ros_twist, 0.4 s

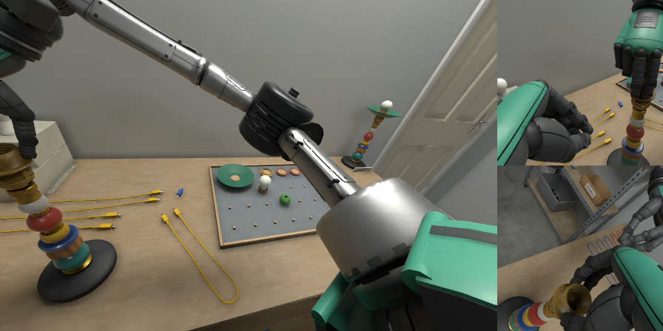R 527 46 304, 1 0 -100, -10 100 0, 30, tips 18 23 124, 25 68 125, 6 67 125, -11 43 56, -22 42 51. L 565 209 316, -23 -57 -79, -73 63 -25, 0, tips 14 -43 124, 22 -52 126, 4 -52 125, -12 -51 122, -28 -53 109. Base. Head -41 24. Camera 174 -60 472, 58 -60 -55, -64 -76 15

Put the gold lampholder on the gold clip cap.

right_twist: {linear: {x: -0.001, y: -0.002, z: 0.011}, angular: {x: -0.01, y: 0.01, z: 0.00}}
right_gripper: {position: 0.015}
right_thumb: {thumb_x: 0.000, thumb_y: 0.000, thumb_z: 0.000}
right_index: {index_x: 0.000, index_y: 0.000, index_z: 0.000}
right_middle: {middle_x: 0.000, middle_y: 0.000, middle_z: 0.000}
right_ring: {ring_x: 0.000, ring_y: 0.000, ring_z: 0.000}
right_little: {little_x: 0.000, little_y: 0.000, little_z: 0.000}
left_twist: {linear: {x: 0.001, y: 0.000, z: 0.001}, angular: {x: 0.00, y: 0.00, z: 0.00}}
left_gripper: {position: 0.000}
left_thumb: {thumb_x: 0.000, thumb_y: 0.000, thumb_z: 0.000}
left_index: {index_x: 0.000, index_y: 0.000, index_z: 0.000}
left_middle: {middle_x: 0.000, middle_y: 0.000, middle_z: 0.000}
left_ring: {ring_x: 0.000, ring_y: 0.000, ring_z: 0.000}
left_little: {little_x: 0.000, little_y: 0.000, little_z: 0.000}
cmd_vel: {linear: {x: 0.000, y: 0.000}, angular: {z: 0.000}}
head: {pan: 0.00, tilt: 0.00}
